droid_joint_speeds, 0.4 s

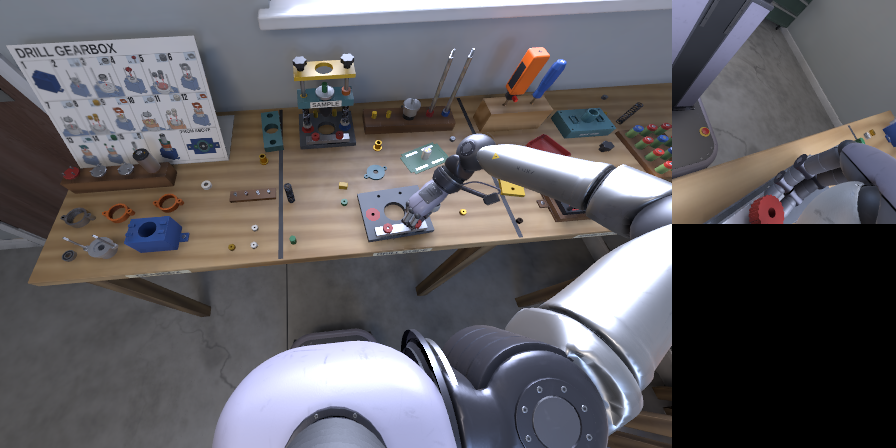R joints 106 68 49 98 132 67 78, 390 -234 43, -1 -2 -100, -39 92 -2, 16, tips 13 25 104, 20 54 105, 6 52 105, -8 36 47. Torso joints 811. Base. Head -6 63. Camera 114 -8 613, 45 -4 -89, -10 -99 0

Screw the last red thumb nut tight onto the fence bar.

[0.31, 0.64, -0.23, 0.64, -1.03, -0.84, 2.03, 0.99, -0.002, -0.002, 0.001, 0.000, -0.002, 0.000, 0.000, 0.000, 0.000, 0.000, 0.000, 0.000, 0.000, 0.000, 0.000, 0.000, 0.00, 0.00]
